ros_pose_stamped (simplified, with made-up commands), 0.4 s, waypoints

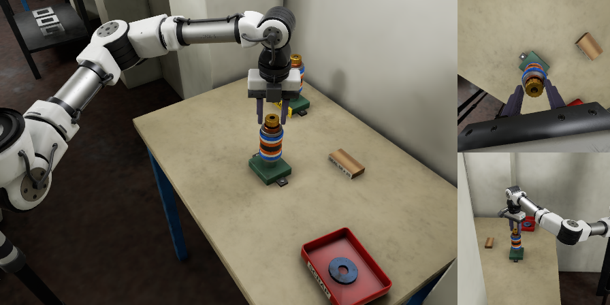R 776 -99 179, 0 0 -100, 74 -67 0, 43. Base. Camera 307 -588 716, 41 59 -69, 80 -60 -4
pose: {position: {x: 0.7760, y: -0.0986, z: 0.1790}, orientation: {x: -0.913, y: -0.407, z: 0.001, w: 0.001}}
gripper: {position: 0.0430}
base: {forward: 0.0000, left: 0.0000, turn_left: 0.000}

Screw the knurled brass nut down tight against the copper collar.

pose: {position: {x: 0.7764, y: -0.0985, z: 0.1787}, orientation: {x: -0.611, y: -0.792, z: -0.003, w: -0.001}}
base: {forward: -0.0001, left: -0.0002, turn_left: 0.000}
